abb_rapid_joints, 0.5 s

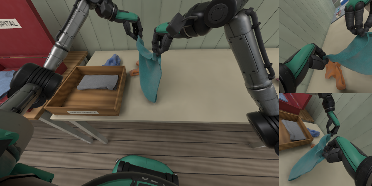R joints 67 22 -39 113 50 -83 18, 516 27 274, 22 20 -96, 68 67 29, 0, tips 15 44 122, 19 57 125, 3 54 124, -13 51 122, -28 53 109. L joints 77 36 -37 80 84 -73 -25, 638 140 275, 18 -24 -95, -56 78 -30, 0, tips 18 -48 120, 16 -63 126, 4 -54 125, -13 -51 122, -28 -53 109. Torso joints 220. Base. Head 12 42. Camera 147 17 464, 62 15 -77, 21 -98 -3
T_ROB_R: MoveAbsJ [67.4,22.0,-38.9,113.1,50.5,-82.7,17.9], vmax, fine, tool0;
T_ROB_R: g_MoveTo 0.0;
T_ROB_R: Set_thumb [15.2,43.6,122.5];
T_ROB_R: Set_index [18.6,56.8,125.2];
T_ROB_R: Set_middle [3.1,54.0,123.7];
T_ROB_R: Set_ring [-12.9,50.7,121.6];
T_ROB_R: Set_little [-27.9,52.9,109.2];
T_ROB_L: MoveAbsJ [76.8,36.2,-37.3,79.6,84.2,-73.0,-24.5], vmax, fine, tool0;
T_ROB_L: g_MoveTo 0.0;
T_ROB_L: Set_thumb [17.7,-47.6,120.2];
T_ROB_L: Set_index [16.3,-62.5,126.0];
T_ROB_L: Set_middle [4.2,-53.9,124.6];
T_ROB_L: Set_ring [-12.5,-51.3,121.9];
T_ROB_L: Set_little [-27.7,-53.2,109.1];
Set_torso [219.9];
Set_base [0.0,0.0,0.0];
Set_head [12.0,42.0];

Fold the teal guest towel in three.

T_ROB_R: MoveAbsJ [70.6,24.1,-32.6,111.0,52.5,-80.7,15.5], vmax, fine, tool0;
T_ROB_R: Set_thumb [19.9,75.1,104.3];
T_ROB_R: Set_index [19.7,35.4,115.9];
T_ROB_R: Set_middle [4.8,47.2,120.1];
T_ROB_R: Set_ring [-12.9,51.4,121.5];
T_ROB_R: Set_little [-27.8,52.9,109.2];
T_ROB_L: MoveAbsJ [78.5,39.6,-36.5,88.7,77.2,-66.9,-8.7], vmax, fine, tool0;
T_ROB_L: Set_thumb [19.9,-71.4,106.1];
T_ROB_L: Set_index [19.8,-37.3,116.2];
T_ROB_L: Set_middle [4.1,-46.5,120.3];
T_ROB_L: Set_ring [-12.5,-51.6,122.0];
T_ROB_L: Set_little [-27.6,-53.6,109.1];
Set_base [0.0,-0.2,0.0];
